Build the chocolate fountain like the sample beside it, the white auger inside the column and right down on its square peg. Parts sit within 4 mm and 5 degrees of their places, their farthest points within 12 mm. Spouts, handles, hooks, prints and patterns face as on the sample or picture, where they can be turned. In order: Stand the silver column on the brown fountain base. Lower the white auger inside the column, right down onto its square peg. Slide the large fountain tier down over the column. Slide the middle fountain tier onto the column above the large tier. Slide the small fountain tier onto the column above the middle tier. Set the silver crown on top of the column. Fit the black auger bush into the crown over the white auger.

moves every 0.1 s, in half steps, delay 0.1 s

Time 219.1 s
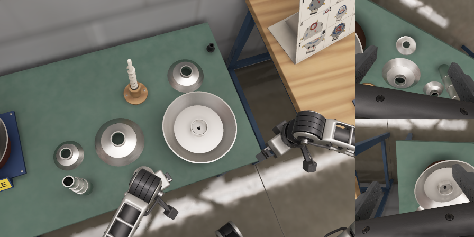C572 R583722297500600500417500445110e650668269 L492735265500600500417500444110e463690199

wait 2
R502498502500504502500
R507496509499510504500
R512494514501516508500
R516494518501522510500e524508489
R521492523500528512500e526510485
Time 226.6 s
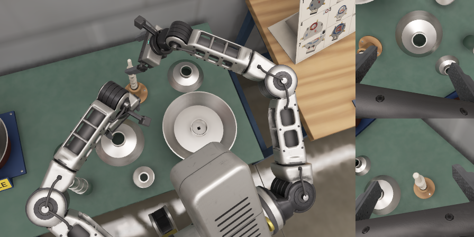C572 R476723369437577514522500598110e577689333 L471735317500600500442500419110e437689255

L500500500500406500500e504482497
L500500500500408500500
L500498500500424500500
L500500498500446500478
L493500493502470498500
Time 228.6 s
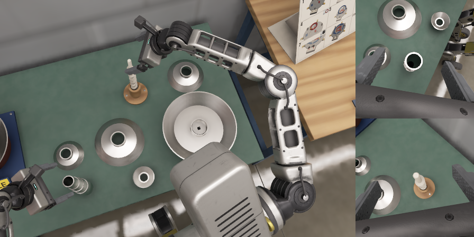C572 R476723369437577514522500598110e577689333 L427736270546580538557506418088e424710181

L466574465516486470500
L477586477518486472500
L487588488515488476500
L495582495513490479500
L498562500508492485500
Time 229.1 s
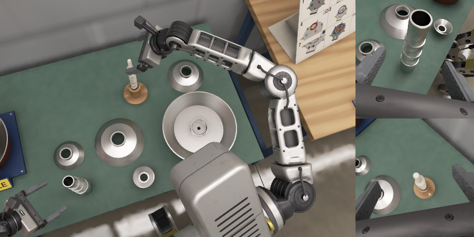C572 R476723369437577514522500598110e577689333 L420756263559560555568501426088e427714173

L500538502505496493500
L500516502
L500506500500500500500
hold
hold
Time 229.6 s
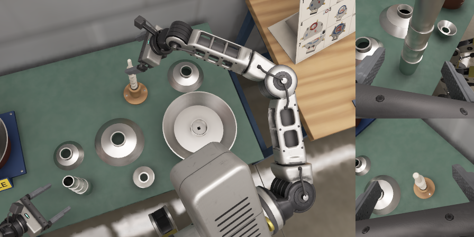C572 R476723369437577514522500598110e577689333 L420764263560555559570500428088e427714174

L505504505
L513510512
L523522521
L531532528
L536538533
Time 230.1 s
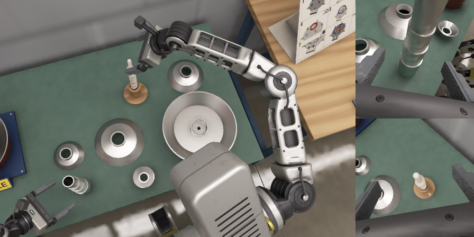C572 R476723369437577514522500598110e577689333 L424768267560555558570500428088e426714176

L538540535
L534536531
L529530526
L520522519
L513514512
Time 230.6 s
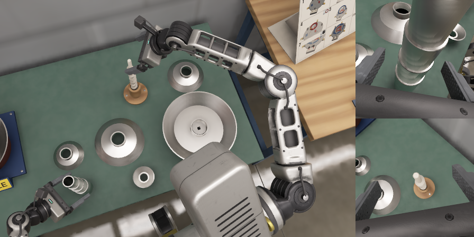C572 R476723369437577514522500598110e577689333 L432776274560555558570500428088e423715181

hold
L502502502
hold
L500500500500500500460
L500500500500500500460
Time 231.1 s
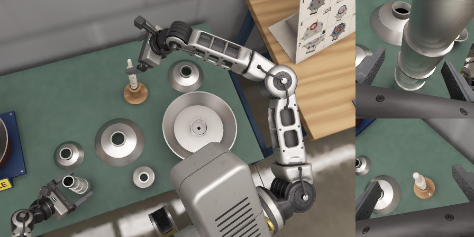C572 R476723369437577514522500598110e577689333 L433778276560555558570500428086e423715183

L500500500500500500460
L500500500500500500460
L500500500500500500490
L500500500500500500490
L500500500500500500490
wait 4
L500488500
L500472500
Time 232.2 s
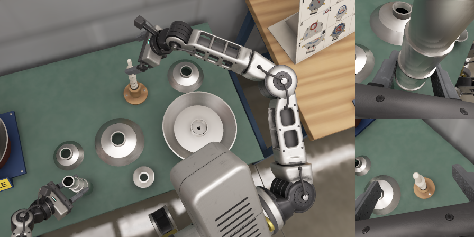C572 R476723369437577514522500598110e577689333 L433778276560555558570500428047e423715183

L500444500
L500420500
L500404500
L500398500
L500402500
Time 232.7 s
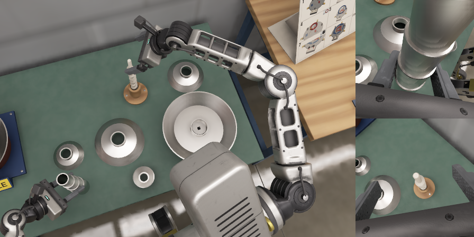C572 R476723369437577514522500598110e577689333 L433760276560555558570500428047e425714178

L500414500
L500438500
L500460500
L500480500
hold
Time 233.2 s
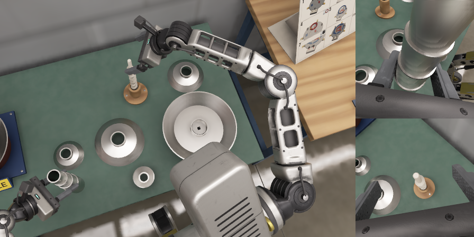C572 R476723369437577514522500598110e577689333 L433743275560555558570500428047e426713176

hold
hold
L509494505
L523490513
L547490524
L570494535500502498500
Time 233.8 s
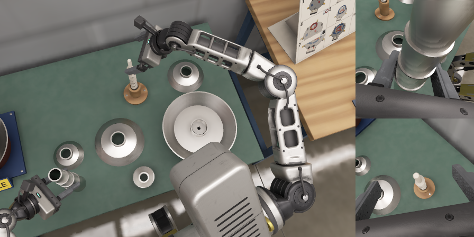C572 R476723369437577514522500598110e577689333 L436742277560555558570500428047e425712177

L587496544
L595496547500502500500
L599494547500502500500
L598494549
L596494549500502500500
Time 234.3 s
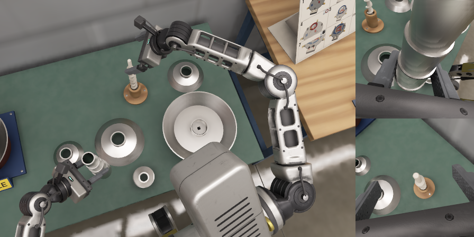C572 R476723369438577514522500598110e577689333 L458741288561555557569500427047e422712185

L596494549e484484575
L596494549502502500500e487478585
L596494549502502500500
L598496549500502498500
L598498549500502498500
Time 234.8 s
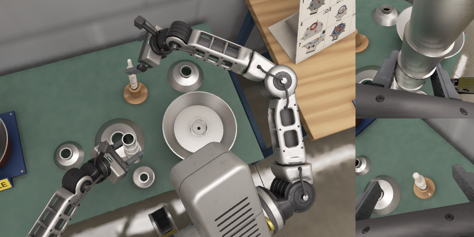C572 R476723369438577514522500598110e577689333 L486740303562554556567500426047e418707211

L596502549500502500500
L596504551e529456615
L596506551500502500500e542452614
L596508551e552464612
L594512551
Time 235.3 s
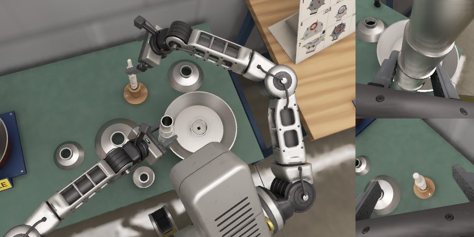C572 R476723369437577514522500598110e577689333 L510741315564554555565499424047e423699235

L592512550502502500500
L589510548
L579510543e559516574
L556508532e548512553
L534504521e528510530
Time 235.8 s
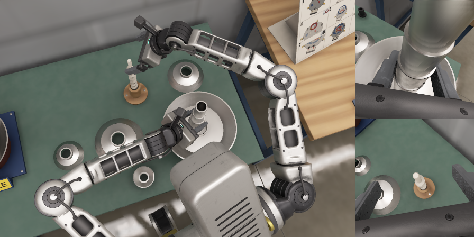C572 R476723369438577514522500598110e577689333 L534745327565554553564500423047e438700260

L513500512500500500500e514504514
hold
hold
hold
hold
L498506500
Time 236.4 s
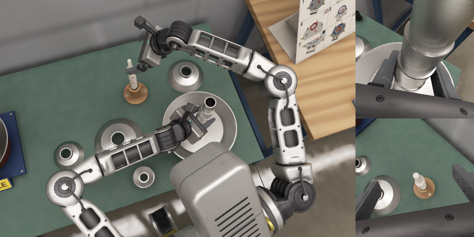C572 R476723369437577514522500598110e577689333 L538745330565554553564500423047e442701264

L498514500
L498520500
L498520500
L500520500
L500522500
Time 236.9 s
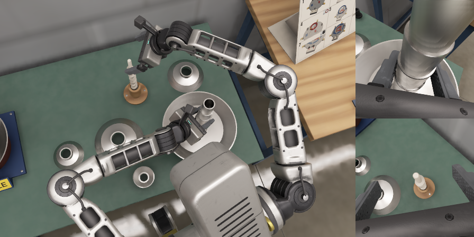C572 R476723369437577514522500598110e577689333 L538750330565554553564500423047e442705265

L500524500
L500528498
L500524500
L500516500
L500508498
